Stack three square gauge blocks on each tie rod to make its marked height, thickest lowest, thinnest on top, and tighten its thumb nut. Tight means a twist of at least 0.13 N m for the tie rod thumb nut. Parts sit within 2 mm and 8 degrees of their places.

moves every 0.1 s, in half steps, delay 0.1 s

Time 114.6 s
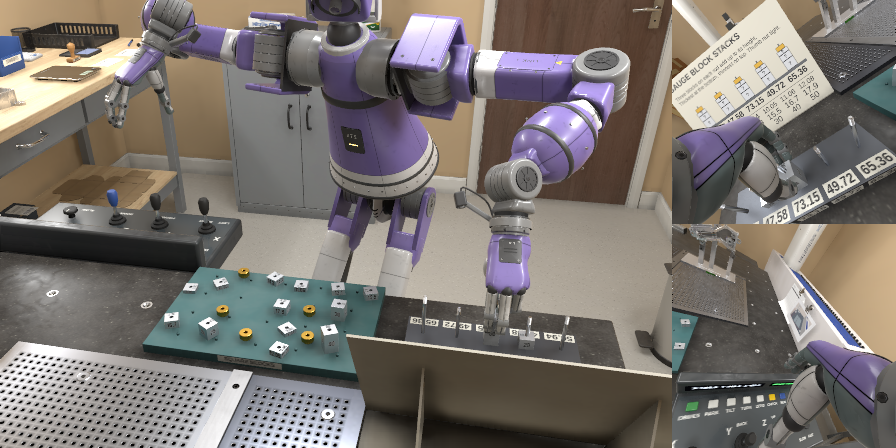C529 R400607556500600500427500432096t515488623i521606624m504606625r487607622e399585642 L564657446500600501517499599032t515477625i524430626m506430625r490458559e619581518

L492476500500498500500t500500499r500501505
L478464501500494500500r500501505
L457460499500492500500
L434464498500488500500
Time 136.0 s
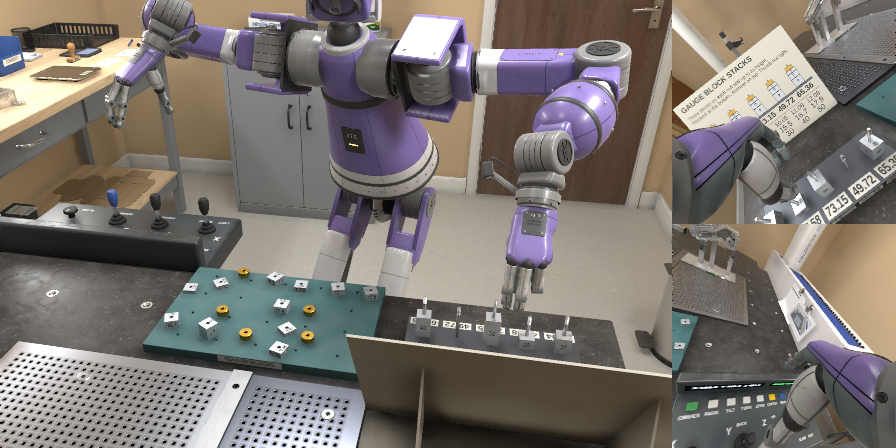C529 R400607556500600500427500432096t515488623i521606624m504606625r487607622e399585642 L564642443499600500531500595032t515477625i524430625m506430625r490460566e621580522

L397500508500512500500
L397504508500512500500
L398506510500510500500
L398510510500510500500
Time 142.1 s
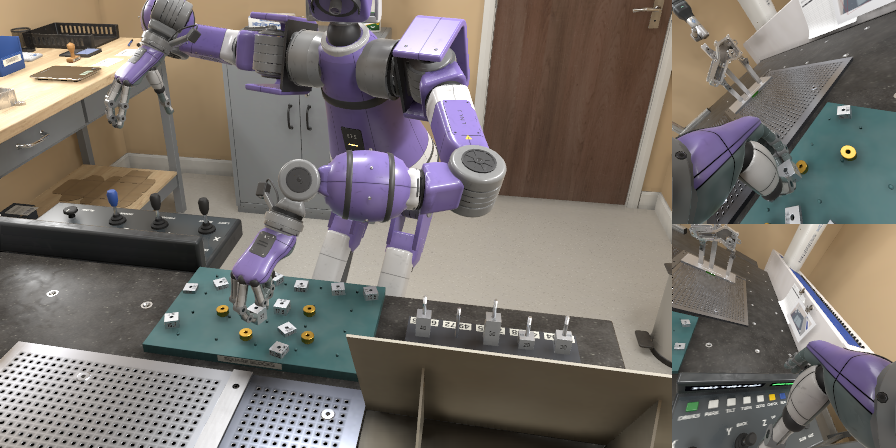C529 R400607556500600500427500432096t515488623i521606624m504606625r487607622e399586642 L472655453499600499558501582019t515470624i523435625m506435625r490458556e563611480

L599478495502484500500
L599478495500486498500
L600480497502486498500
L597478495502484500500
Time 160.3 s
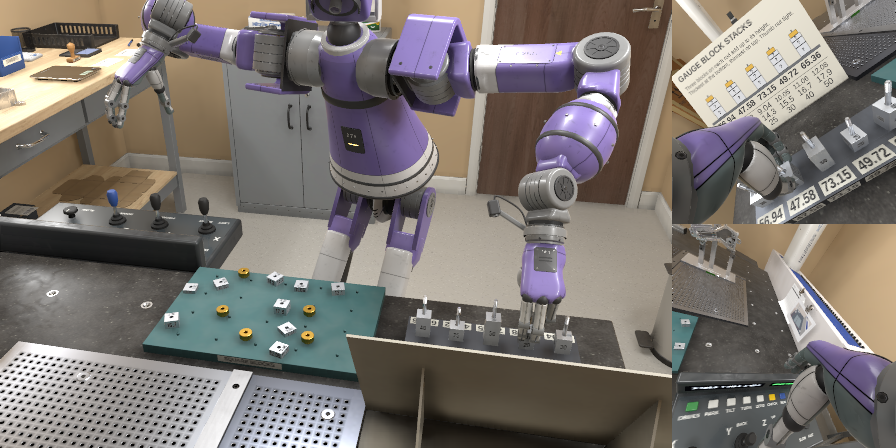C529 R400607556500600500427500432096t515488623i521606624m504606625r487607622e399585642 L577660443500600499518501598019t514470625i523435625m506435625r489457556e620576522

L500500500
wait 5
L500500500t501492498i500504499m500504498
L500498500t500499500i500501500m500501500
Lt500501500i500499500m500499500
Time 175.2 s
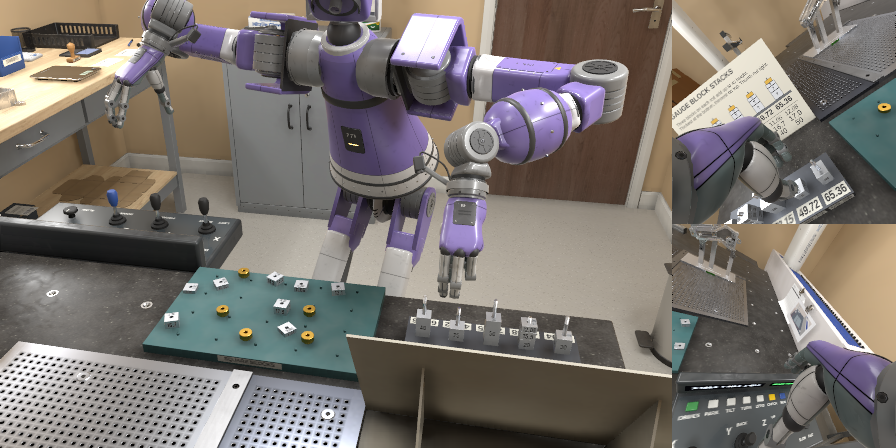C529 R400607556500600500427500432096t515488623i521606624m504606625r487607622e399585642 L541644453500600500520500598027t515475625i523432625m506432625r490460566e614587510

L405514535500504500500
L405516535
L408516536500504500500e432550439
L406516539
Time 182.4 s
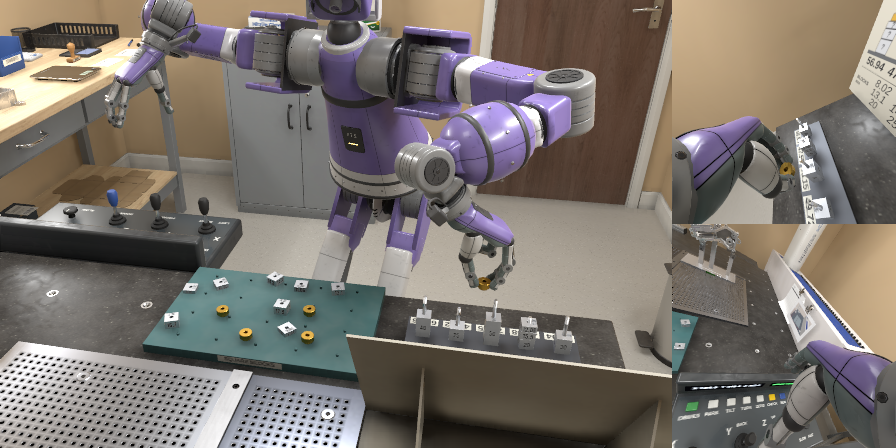C529 R400607556500600500427500432096t515488623i521606624m504606625r487607622e399585642 L564641449499600501402500482013t515467624i524438625m507439625r490457556e595581490

L573506468500460498500e510504506
L554516476500470498500e502506502
L534524485498482498500e497508497
L517520492498492498500
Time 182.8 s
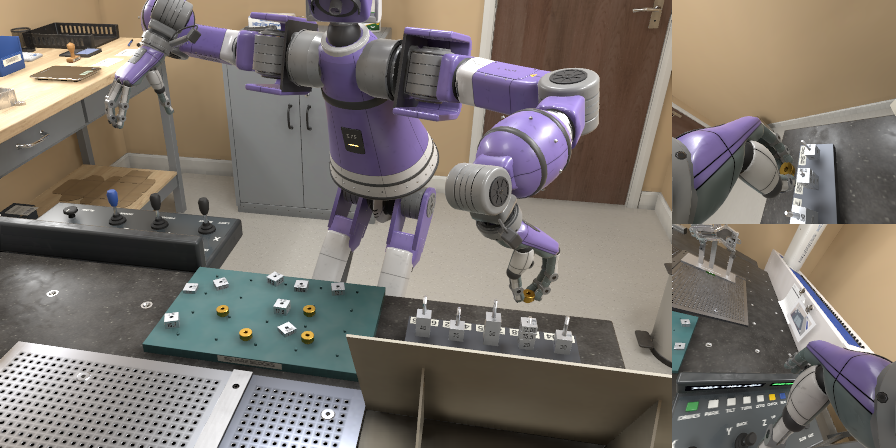C529 R400607556500600500427499432096t515488623i521606624m504606625r487607622e399586642 L577645443500600501409500459013t515467624i524438625m507439625r490457556e596582491

L505514497
L500508500
hold
hold
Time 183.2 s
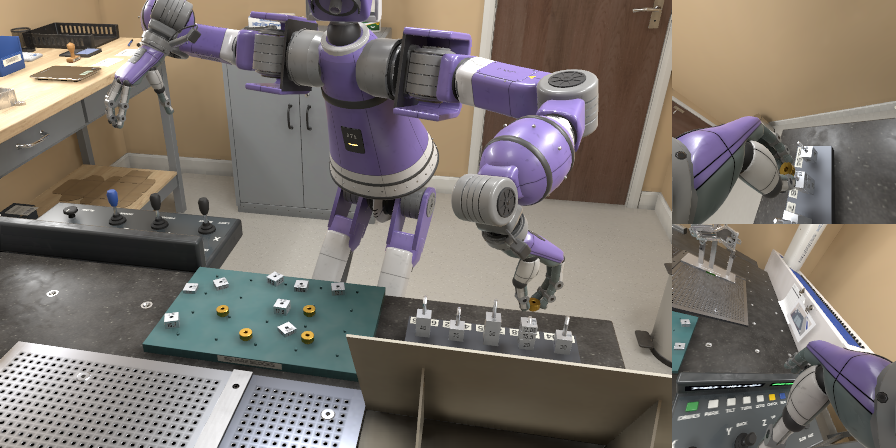C529 R400607556500600500427500432096t515488623i521606624m504606625r487607622e399585642 L577647443500600500409500459013t515467624i524438625m507439625r490457556e596583491

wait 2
L500502500
L500506500
L500510500
L500512500
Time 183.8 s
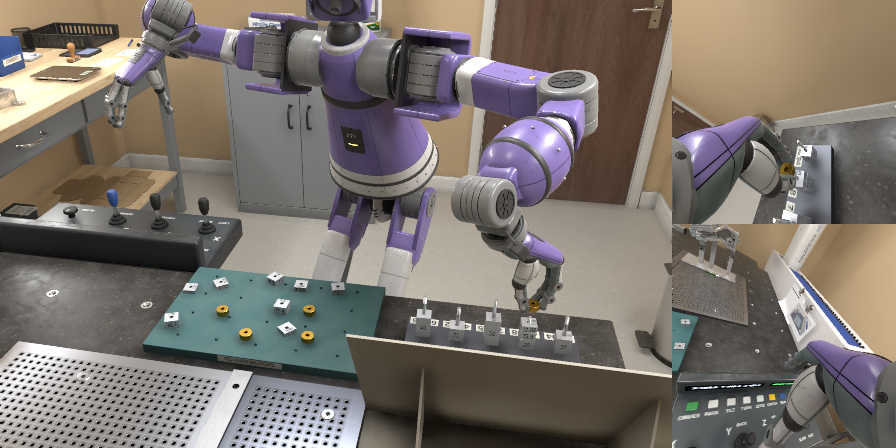C529 R400607556500600500427500432096t515488623i521606624m504606625r487607622e399585642 L577648443500600500409500459013t515467624i524438625m507439625r490457556e596583491

L500510500
L500510502
L500512502
L500512500
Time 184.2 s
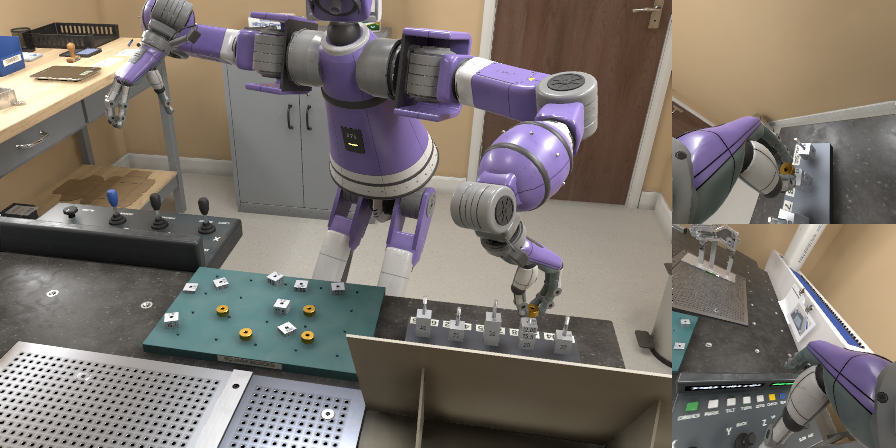C529 R400607556500600500427500432096t515488623i521606624m504606625r487607622e399585642 L577650443500600500409500459013t515467624i524438625m507439625r490457556e596584491

L498510500
L498510500
L500510500
L500510500
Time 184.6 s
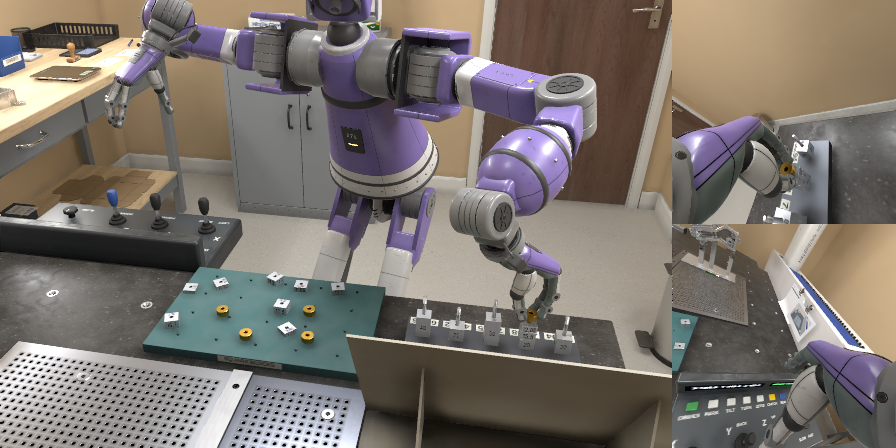C529 R400607556500600500427500432096t515488623i521606624m504606625r487607622e399585642 L577653443500600500409500459013t515467624i524438625m506439625r490457556e596585490

L500500500
hold
hold
hold
hold
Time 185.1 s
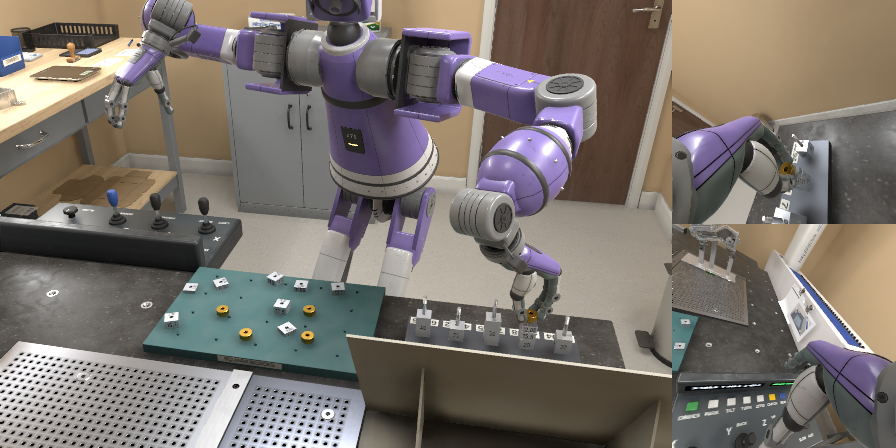C529 R400607556500600500427500432096t515488623i521606624m504606625r487607622e399585642 L577652443500600500409500459013t515467624i524438625m506439625r490457556e596585490

hold
L500498500500512500500
L500498500500532500500
L500498500500562500500
L500498500500590500500
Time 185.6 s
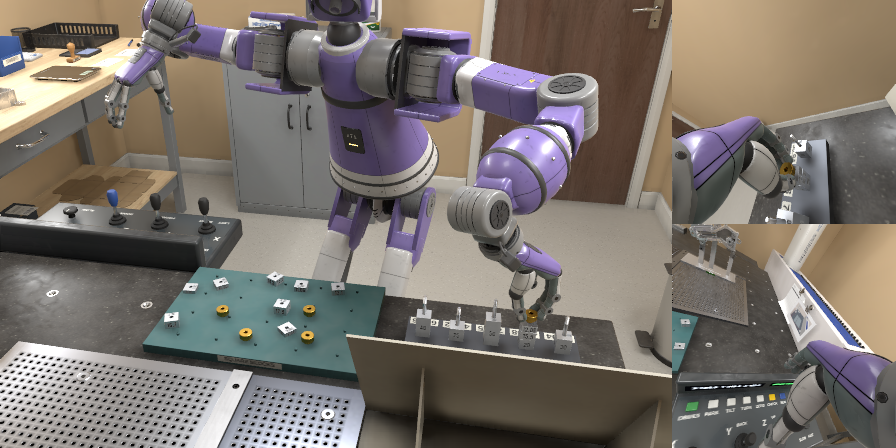C529 R400607556500600500427500432096t515488623i521606624m504606625r487607622e399585642 L577652443500600500403500476014t516467624i524438625m506439625r490457556e599585493

L500498502500602500500
L500498502500606502500
L500500502500608502500
L500500502498606500500t501486496
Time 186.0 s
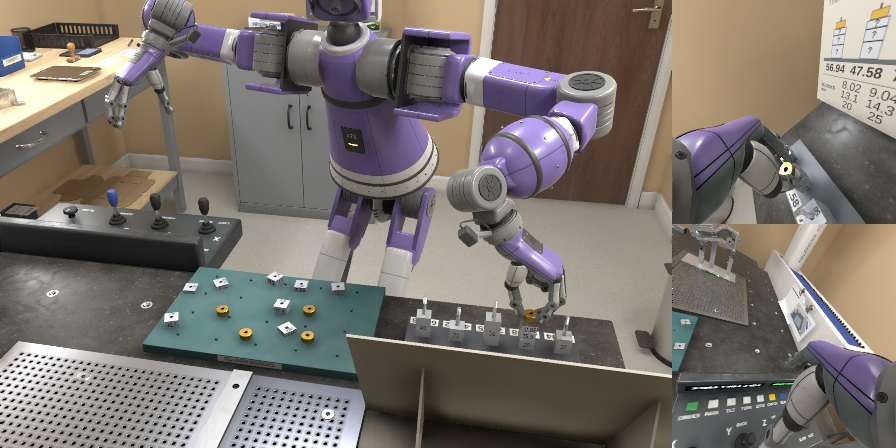C529 R400607556500600500427500432096t515488623i521606624m504606625r487607622e399585642 L578652444500600501414500551014t516467624i524438625m506439625r490457556e613588508

L500500502498606500500e553528595
L500500502500606502500
L500500502500602502500e531520577
L500500502500602502500
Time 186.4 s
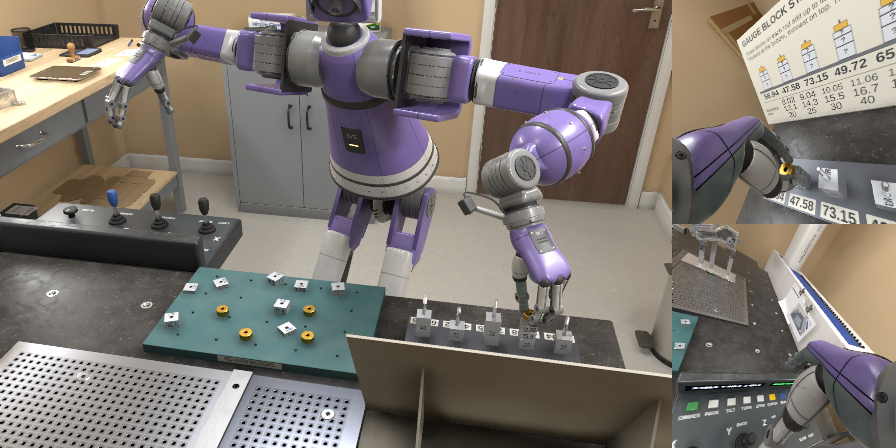C529 R400607556500600500427500432096t515488623i521606624m504606625r487607622e399586642 L578652444501600500477500597013t515467624i524438625m506439625r490457556e623593526

Re500500500 L500500502500592502500e513480530
Re500504500 L500500502500578502500e504466507
L500500502500574502500
L500500502502572502500
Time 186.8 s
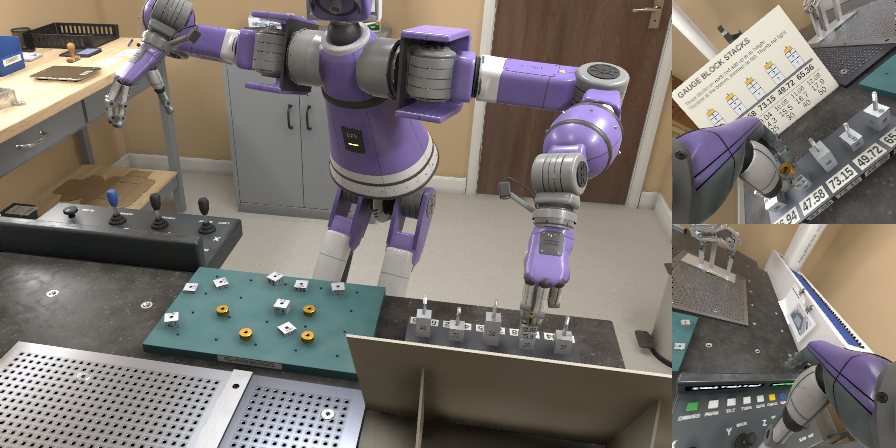C529 R400607556500600500427500432096t515488623i521606624m504606625r487607622e399586642 L578652444501600499543500590013t515466624i524437625m506438625r490457556e624589530

L500500500502572502500
L500500500502576502500
L500500500502586502500
L500500500500596502500
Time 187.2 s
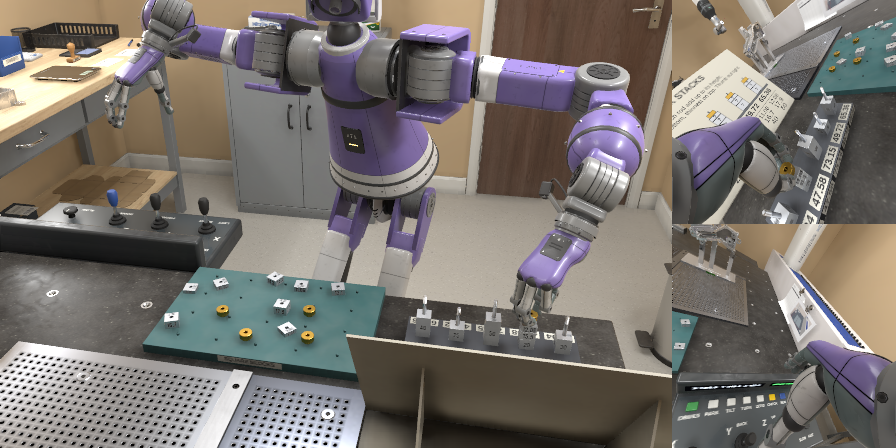C529 R400607556500600500427500432096t515488623i521606624m504606625r487607622e399586642 L579652444500600500585500553013t515466624i524437625m506438625r490457556e621589521

L500500500500602500500
L500500500500600500500
L498498500502564500500
hold
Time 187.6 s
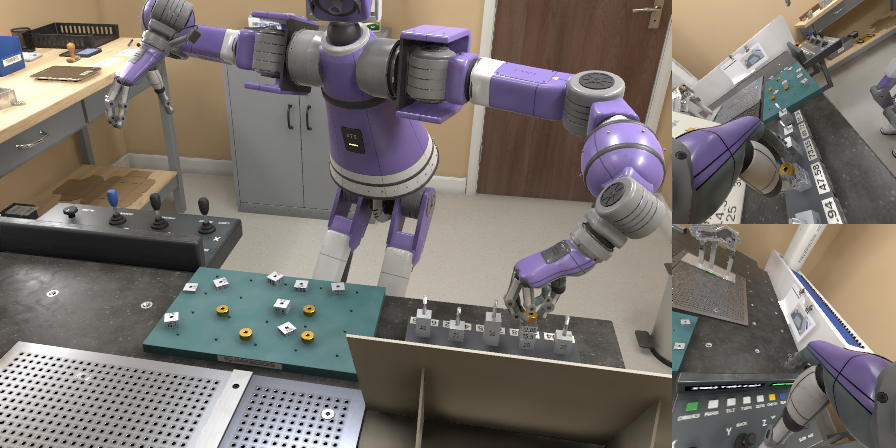C529 R400607556500600500427500432096t515488623i521606624m504606625r487607622e399586642 L578652443499600500599501484014t515467624i524438625m506439625r490457556e611589505

hold
hold
L500500500500500500500
hold
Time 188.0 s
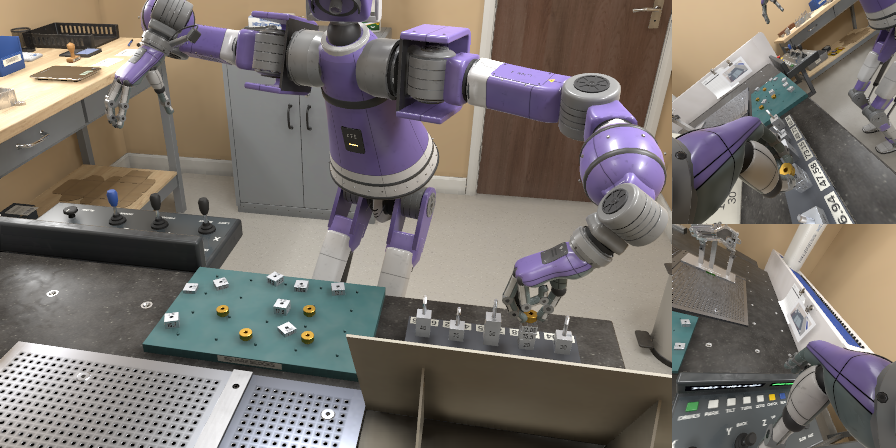C529 R400607556500600500427500432096t515488623i521606624m504606625r487607622e399586642 L578652443499600500598501480014t515467625i524438625m506439625r490457556e611589505

hold
hold
L500498502500498500500t502488497i499508498
Lt501495499i499503499m500503499
L500500502500496498500t500501500i500499500m500499500
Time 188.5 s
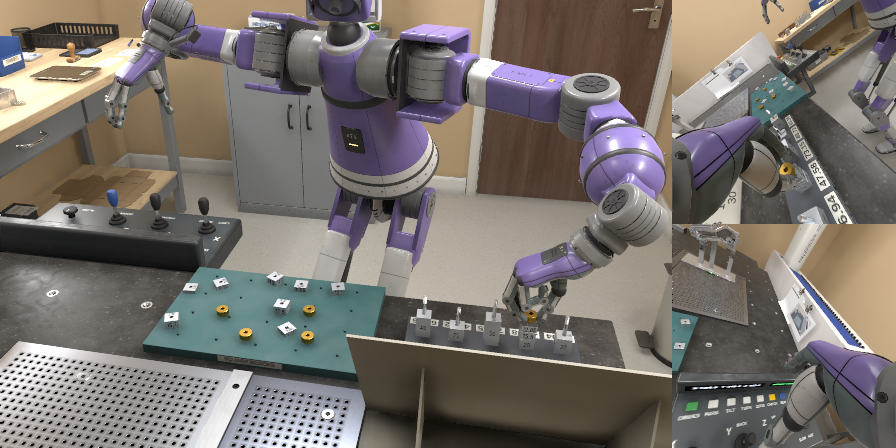C529 R400607556500600500427500432096t515488623i521606624m504606625r487607622e399586642 L578652443499600500598501481014t515467625i524438625m506439625r490457556e611589505

L500500502500486498500
L500500502500454500500t500501500i500498500m500498500
L502500502500420500500t500502500i500497500m500498500
L502498502498404500500t501505500i500495500m500495500
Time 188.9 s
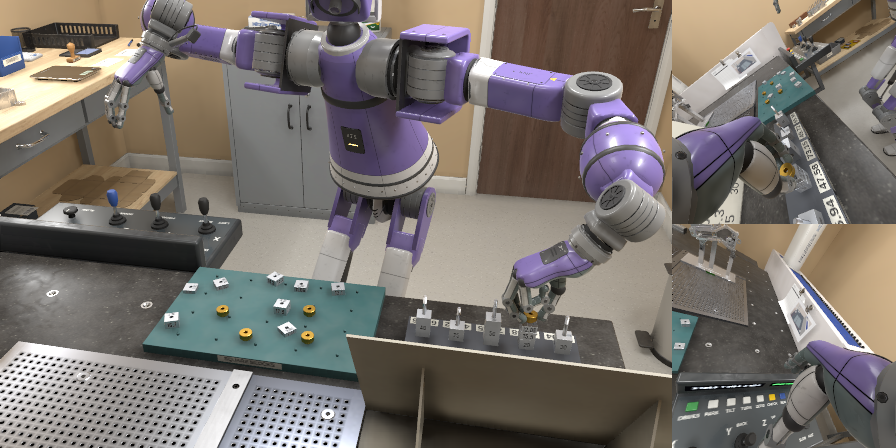C529 R400607556500600500427500432096t515488623i521606624m504606625r487607622e399586642 L578653443500600500600500506018t515469625i524436626m506436625r490457556e617589513

L500498500498402500500t500505500i500495500m500495500r500502505
L498498498498412500500i500497500m500496500r500503506e527498560
L498498498498420500500i499500500m500499500r500502508
L500500500498424500500i500501500
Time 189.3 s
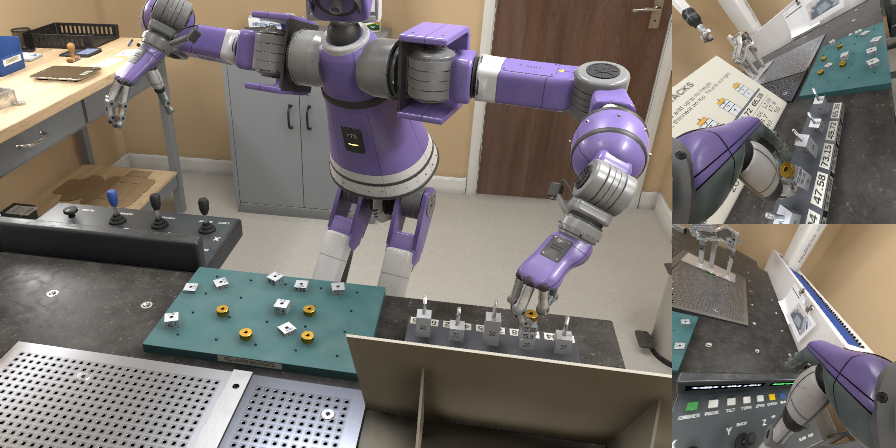C529 R400607556500600500427500432096t515488623i521606624m504606625r487607622e399586642 L578653443501600500573499569028t515474625i524431626m506431626r490460561e623588526

L498500500498428502500r500500504
L498498500500430502500e504500509
L498498498500426500500
L500500498498418500500
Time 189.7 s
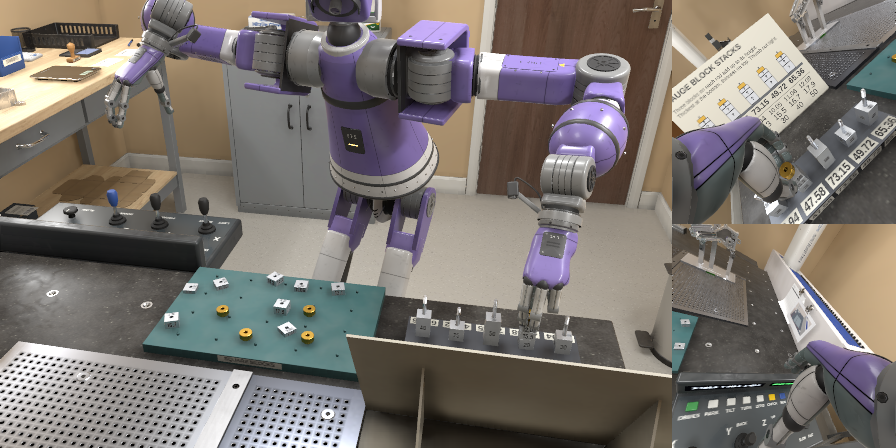C529 R400607556500600500427500432096t515488623i521606624m504606625r487607622e399586642 L578652444500600501527499596027t515474625i524432626m506432625r490460566e624587528

L500502498498412500500
L500500498500408498500
L500500498502402498500
L500500498502400498500
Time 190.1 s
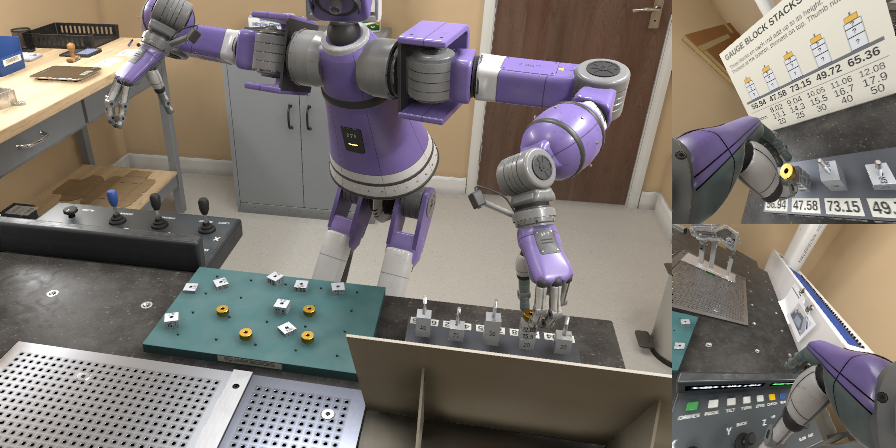C529 R400607556500600500427500432096t515488623i521606624m504606625r487607622e399586642 L578652443500600500460500592027t515474625i524432626m506432625r490460566e619588518

L500500500500400498500
L500502502502400500500
L500502500502398500500e440498423
L498502500503400497500
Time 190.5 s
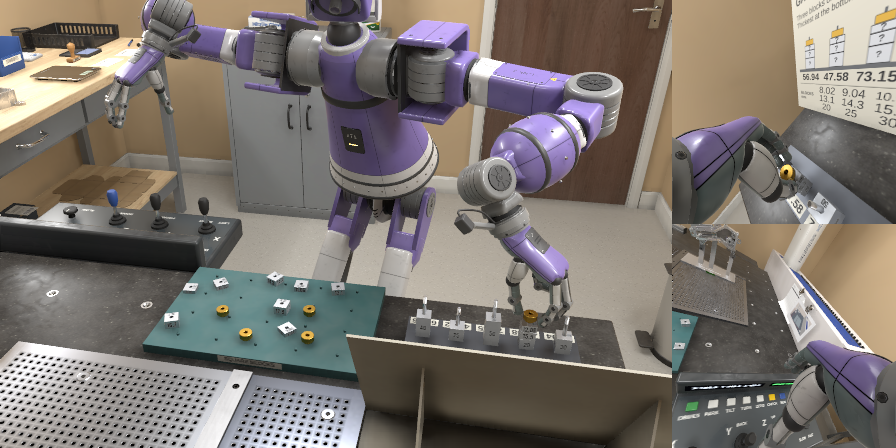C529 R400607556500600500427500432096t515488623i521606624m504606625r487607622e399586642 L578652443499600499408499540027t515474625i524432626m506432625r490460566e608589502

L498496500502400498500
L498502502502398500500
L500500500502412500500
L500500500502452500500
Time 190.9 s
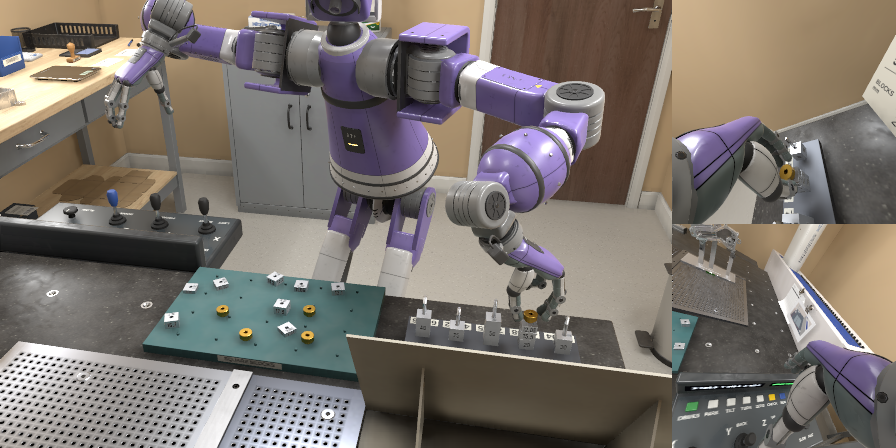C529 R400607556500600500427500432096t515488623i521606624m504606625r487607622e399586642 L578652443500600500406500466027t515474625i524432626m506432625r490460566e597590491

hold
hold
hold
Lt500494500i500504500m500504500
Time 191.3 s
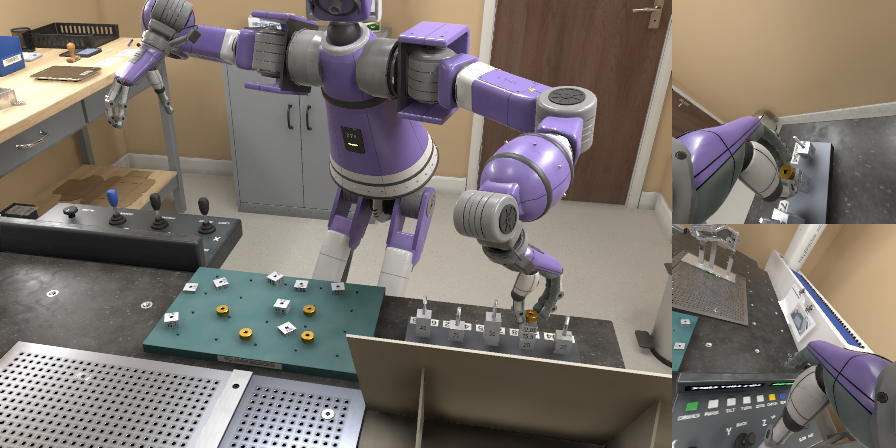C529 R400607556500600500427500432096t515488623i521606624m504606625r487607622e399586642 L578652443500600500411500454027t515474625i524432626m506432625r490460566e596590491

L498500500500502500500t500493500i500506500m500505500
L498500502500504500500m500505500
L500500502500506500500t500494500i500506500m500506500
L500500502500506500500t500499499i500506500m500506500
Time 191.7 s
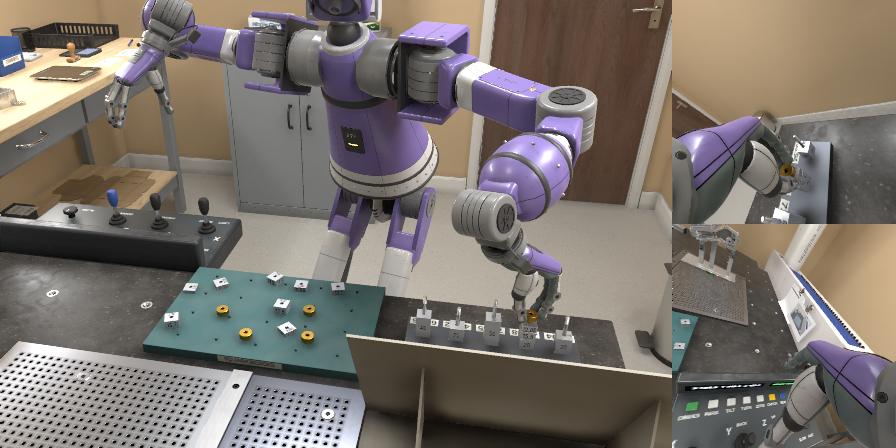C529 R400607556500600500427500432096t515488623i521606624m504606625r487607622e399586642 L578652443500600500410500456017t515469625i524438626m506437626r490460566e597590491

L500500500500514500500i500501500m500506500
L500502500500546500500t500492498i499503499m500502499
L500502500500580502500t500485496i499504498m500503498r500499498
L500500500500598500500t501482495i498507498m500505497r500500497
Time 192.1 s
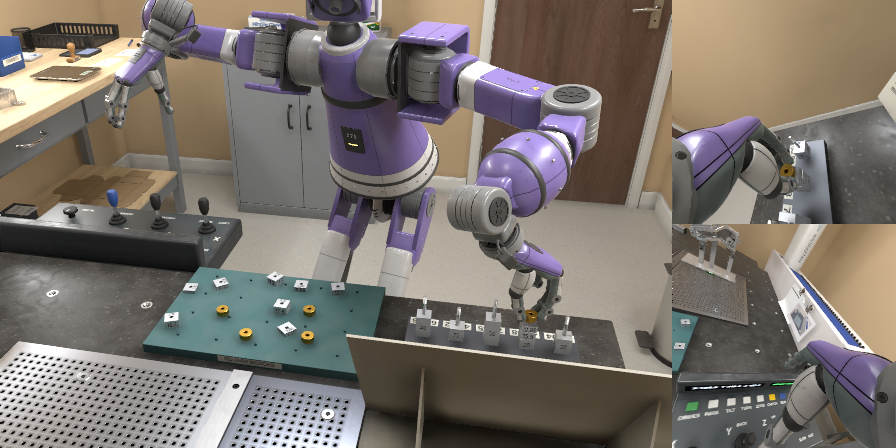C529 R400607556500600500427500432096t515488623i521606624m504606625r487607622e399586642 L578652443500600500401500489015t516469625i524439626m506439626r490460566e601589495

L500500500500600500500t501482494i498508497m499506496
L502500500500598500500t501483495m499507497r500500497
L502500500500598500500r500500497
L502500500500598500500
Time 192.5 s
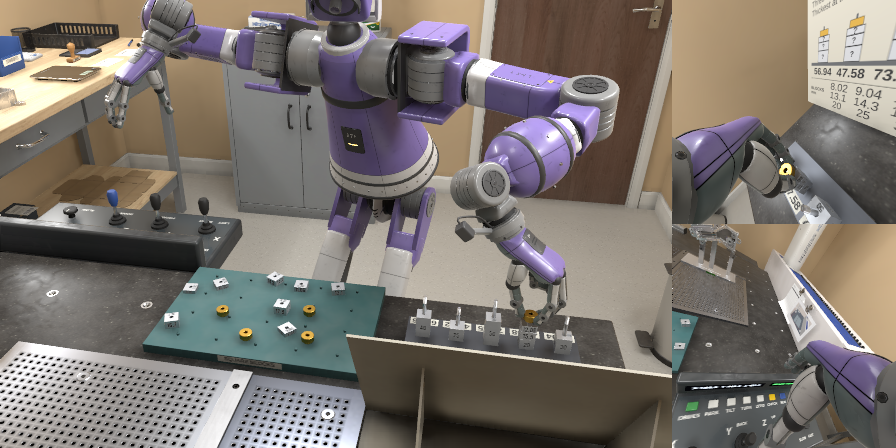C529 R400607556500600500427500432096t515488623i521606624m504606625r487607622e399586642 L578652443501600500420500560013t515468625i523439625m506439625r490460562e613589508

Re500498500 L502500500500598502500r500500497e550502581
L502500500500598502500
L500500500498596502500
L500502500498592502500t500484495r500499498
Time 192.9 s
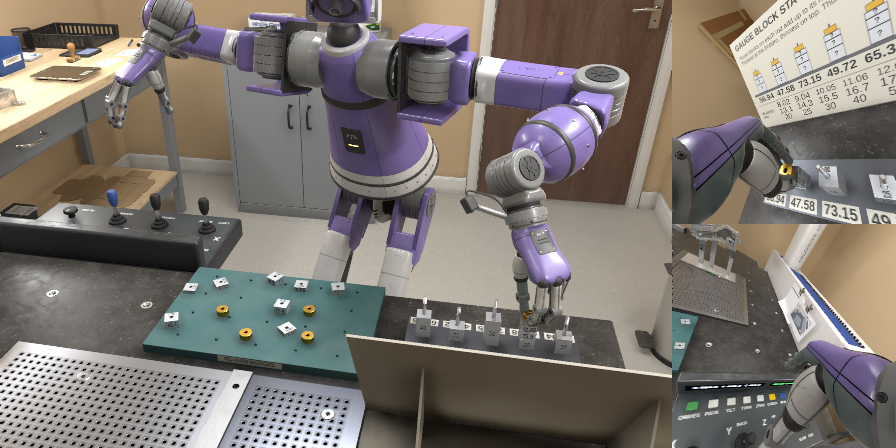C529 R400607556500600500427500432096t515488623i521606624m504606625r487607622e399586642 L578652444501600500483500599013t515467625i523439626m506439625r490460559e622588524

L500502500500586502500
L502500500500582502500e506478517
L502500498500574502500r500499499
L502502498500570500500
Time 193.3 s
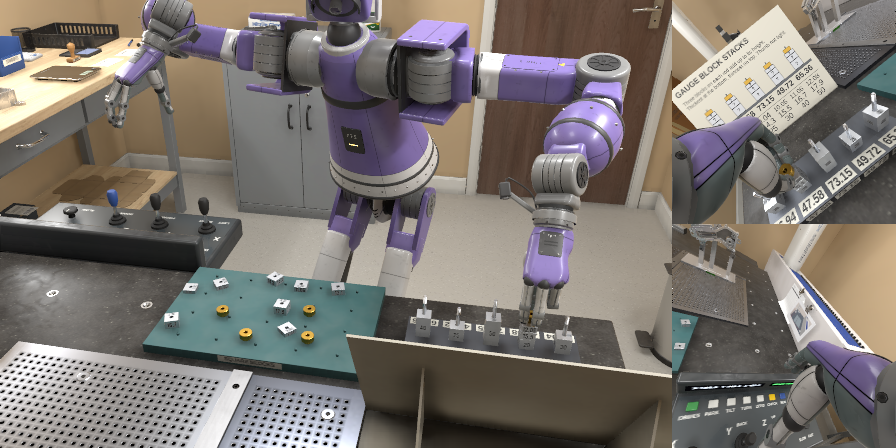C529 R400607556500600500427500432096t515488623i521606624m504606625r487607622e399585642 L578653444500600500543500590013t514467625i523439625m506439625r490459557e624585528

L502502498500568500500
L500500498500570500500r499499499
L500500498500578500500
L500502498500588502500
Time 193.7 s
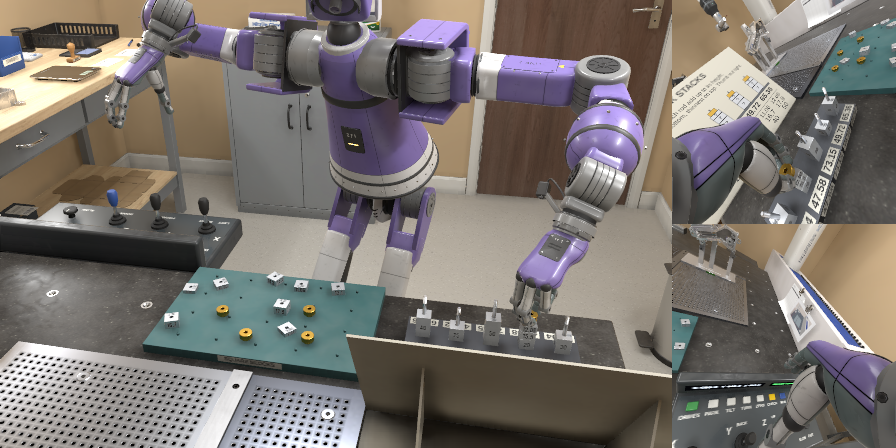C529 R400607556500600500427500432096t515488623i521606624m504606625r487607622e399585642 L578653443500600500584500555013t515467625i523439625m506439625r489457556e621587522

L500500498500594502500
L500500498500600500500
L498500498500590500500
L498500498502554500500
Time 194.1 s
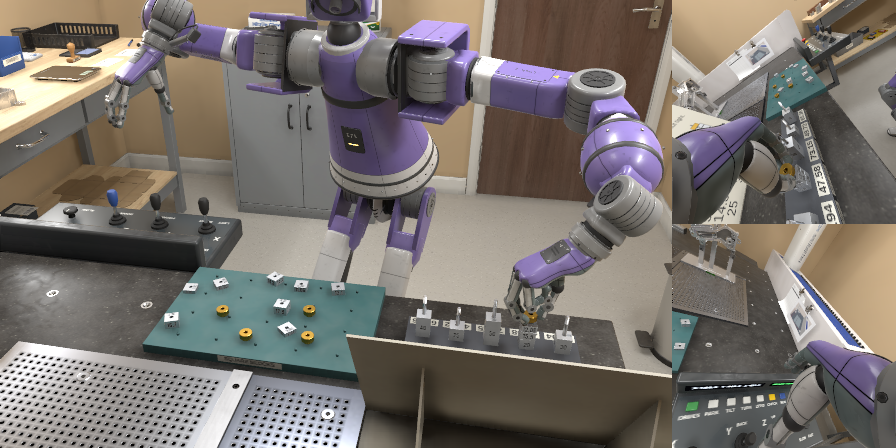C529 R400607556500600500427500432096t515488623i521606624m504606625r487607622e399585642 L578653443499600499599501489013t515467625i524439625m506440625r489457556e613589507

L498500500502520498500
L498500500
hold
Lt499488497i499506499m500504498
Lt500497499i500502499m500501499
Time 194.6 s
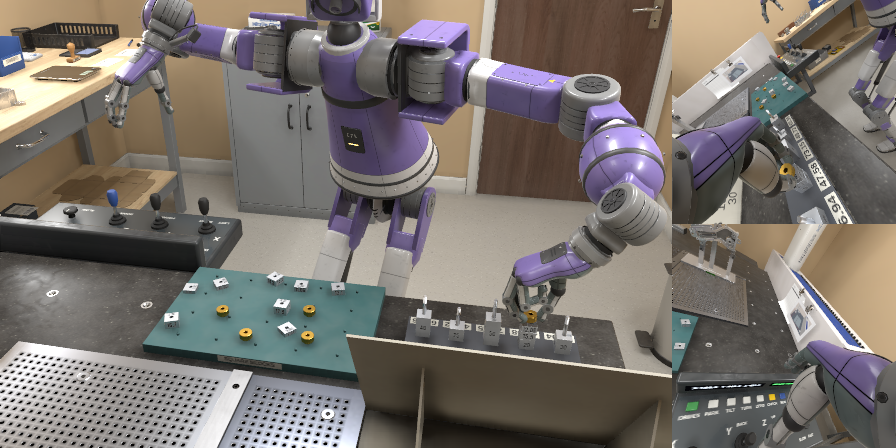C529 R400607556500600500427500432096t515488623i521606624m504606625r487607622e399585642 L578653443499600499598501480014t515468625i524439626m506440625r489457556e611589505

L498500500502498500500t500501500i500499500m500499500
L498500500502496500500t500501500i500498500m500499500
L500500500500484500500t500501500i500498500m500498500
L500500500500450498500t500501500i500497500m500497500
L500500502502418498500t500506499i500494500m500494500r500501502
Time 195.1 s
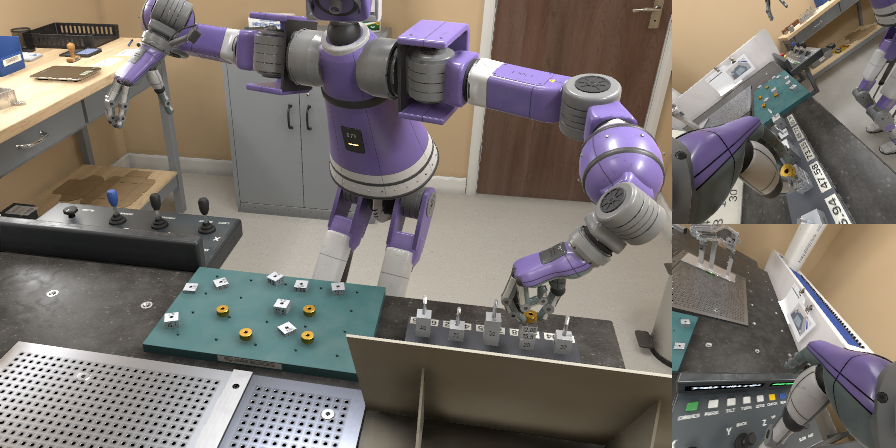C529 R400607556500600500427500432096t515488623i521606624m504606625r487607622e399585642 L578653443500600500600500492018t516471625i524437626m506438625r489457556e614589509

L500500502500404500500t499506499r500501505e547494578
L500500502498404500500t499504499i500497500r501503507
L500498502498414502500t499500500r501502506
L500498500498424502500r501501505
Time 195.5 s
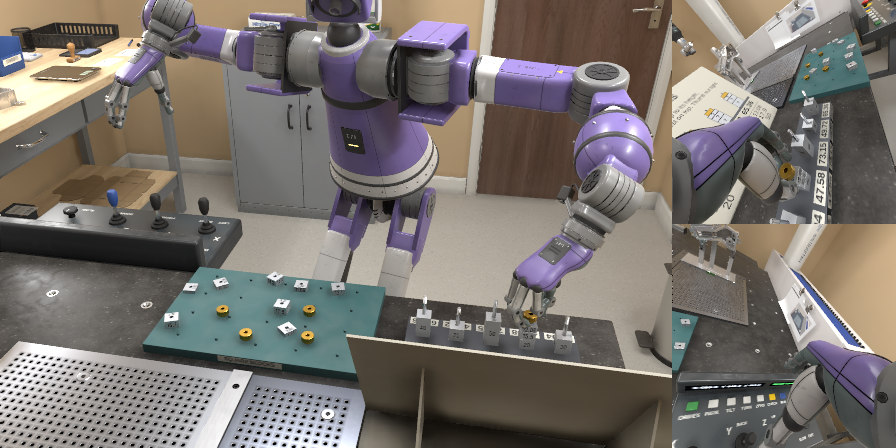C529 R400607556500600500427500432096t515488623i521606624m504606625r487607622e399586642 L578653443501600500582499558029t515476624i524432626m506432625r490459562e622586524

L498500500500428500500m501500500r500500503
L498500500500432500500t500499500
L498498500498434500500r500500501
L500498500500430500500
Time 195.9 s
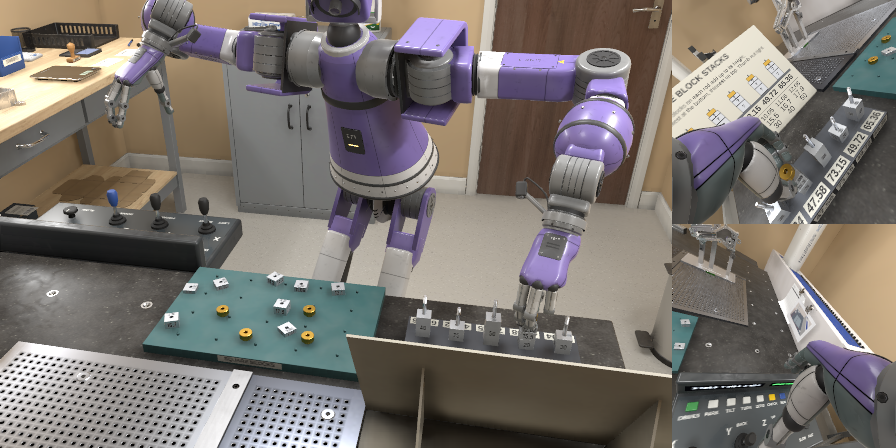C529 R400607556500600500427500432096t515488623i521606624m504606625r487607622e399586642 L578653443500600500541500591028t515475625i524432626m507432625r490460565e623582527

L500500500500424500500
L500500498498418500500
L500500498498410500500
L500500498500402500500
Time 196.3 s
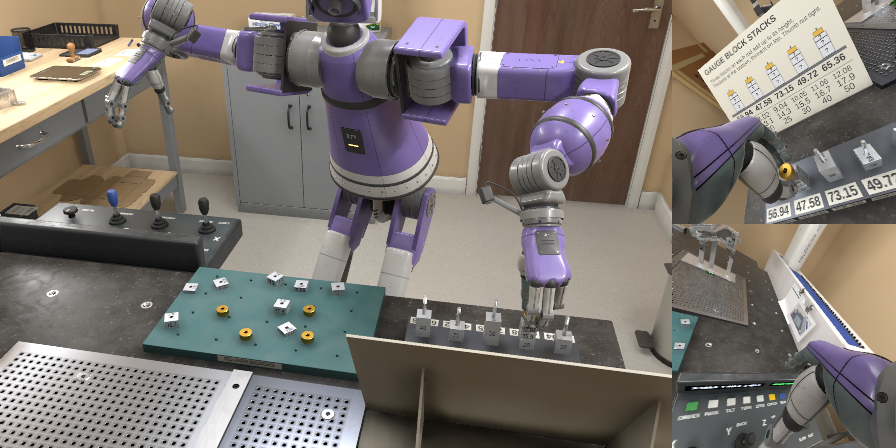C529 R400607556500600500427500432096t515488623i521606624m504606625r487607622e399586642 L578652443500600500484500599027t515475625i524432626m507432625r490460566e621584522

L500500498502398498500
L500500500502400498500
L500500500502402498500
L498502500502400500500e443512424
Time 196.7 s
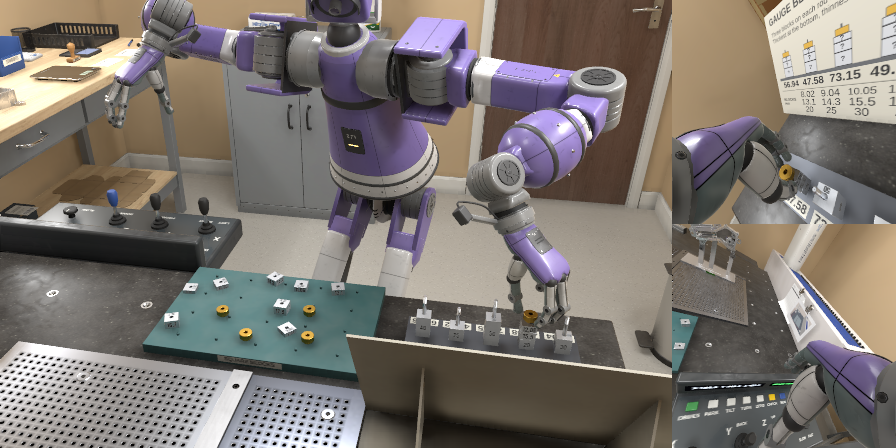C529 R400607556500600500427500432096t515488623i521606624m504606625r487607622e399586642 L578652443500600499420500560027t515475625i524432626m507432625r490460566e612590506

L498502502502402500500
L500496500502400498500
L498502502504402499500
L498500500502406500500e452502459
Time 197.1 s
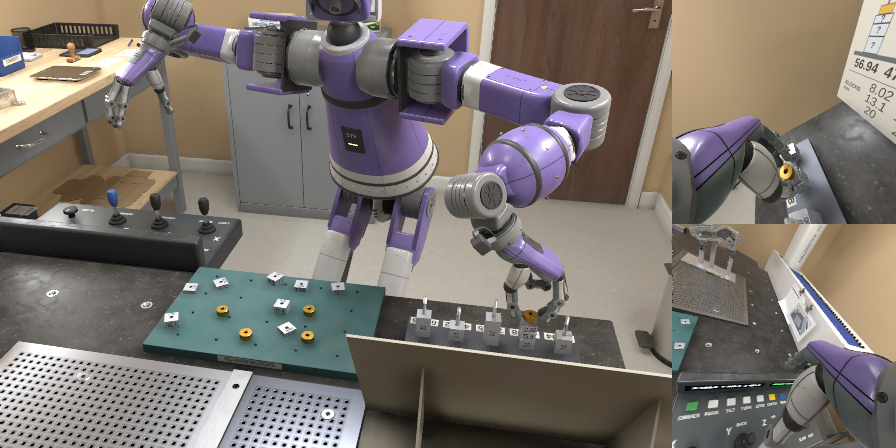C529 R400607556500600500427500432096t515488623i521606624m504606625r487607622e399585642 L578652443500600499401500489027t515474625i524432626m507432625r490460566e600592494

L498500500502438500500
hold
L500500500500496500500
hold
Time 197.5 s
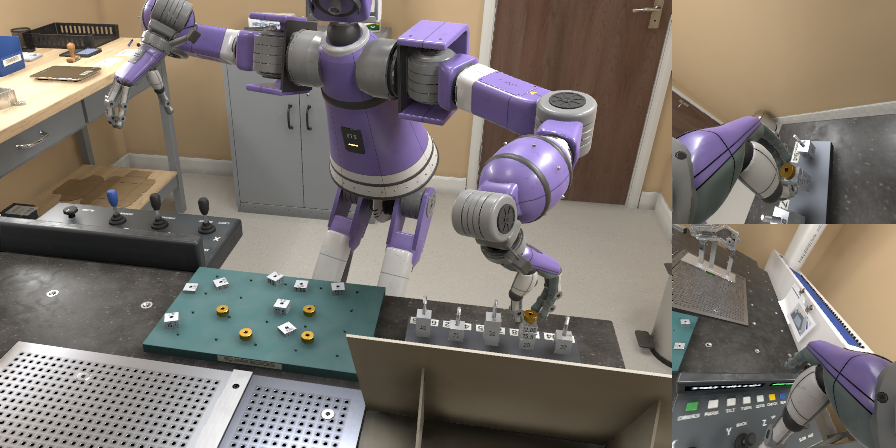C529 R400607556500600500427500432096t515488623i521606624m504606625r487607622e399585642 L577652443500600500411500454027t515474625i524432626m507432625r490460566e596592491

L500500500
hold
L502500502
L504502501
hold
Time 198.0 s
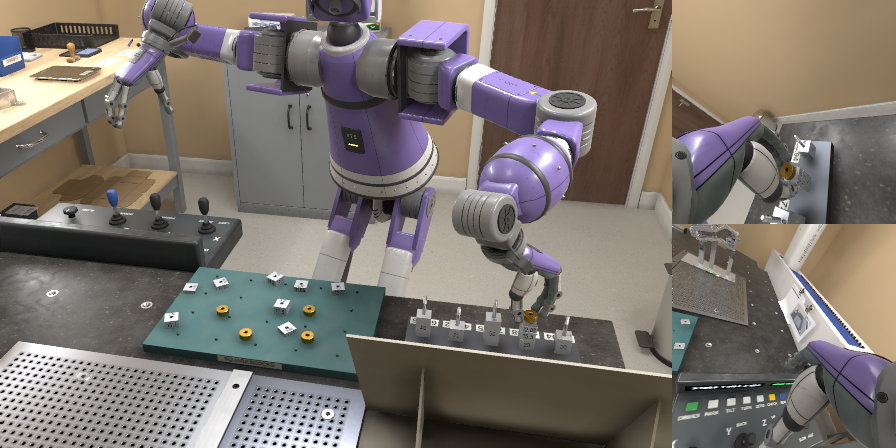C529 R400607556500600500427500432096t515488623i521606624m504606625r487607622e399585642 L578652443500600500411500454027t515474625i524432626m507432625r490460566e596592491

hold
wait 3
L500500500500502500500t500494500i500506500m500505500
L500500500500504500500
L500500500500504500500i500506500m500505500
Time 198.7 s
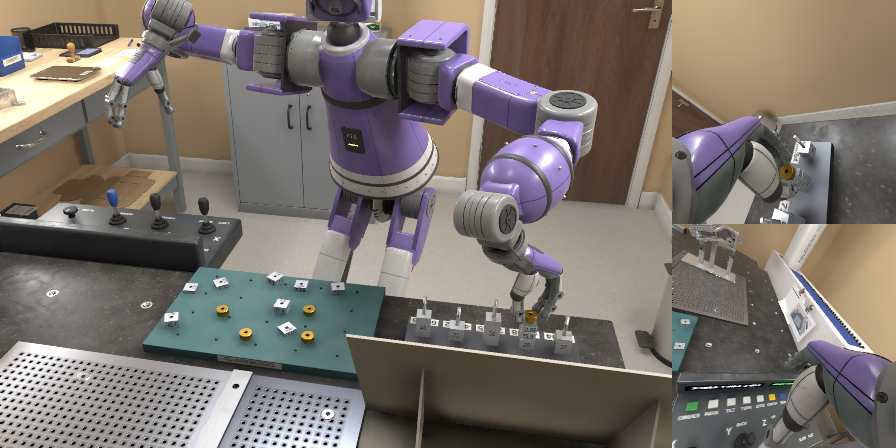C529 R400607556500600500427500432096t515488623i521606624m504606625r487607622e399585642 L578652443500600500411500455022t515472625i524434626m507435625r490460566e597592491

L500500500500504500500t501500500i500506500m500505500
L500500500500506500500t500501500i500506500m500505500
L500500500500514500500t500498500i500502500m500501500
L498502500500546500500t500492498i499502499m499501499
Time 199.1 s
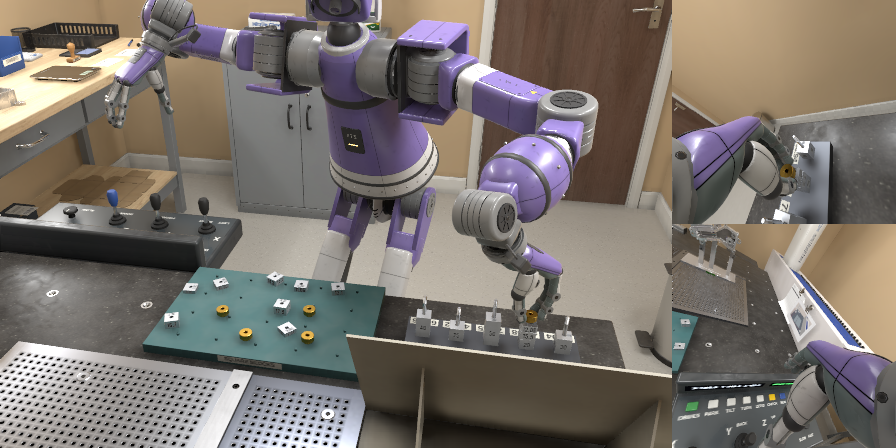C529 R400607556500600500427500432096t515488623i521606624m504606625r487607622e399585642 L578652444500600500409500459017t515472625i524440626m507440626r490460566e598591492

L498502498500580500500t501486496i499504498m499503498r500500497
L500500500500596500500t501484495i498508497m499506497
L500500500500598500500m500507497r500500497
L502500500500596500500i499509497r500500497
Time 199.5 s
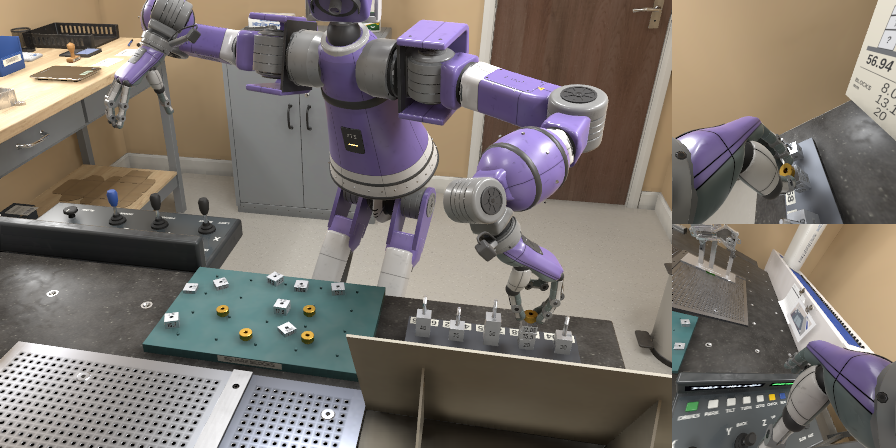C529 R400607556500600500427500432096t515488623i521606624m504606625r487607622e399585642 L578653443500600500402500518014t515468624i524439626m506439625r490460563e607590500

L500500500500598502500r500500497
L500500500500598502500
Re498500500 L500500500500596500500r500500497e547492578
L500500500500600500500
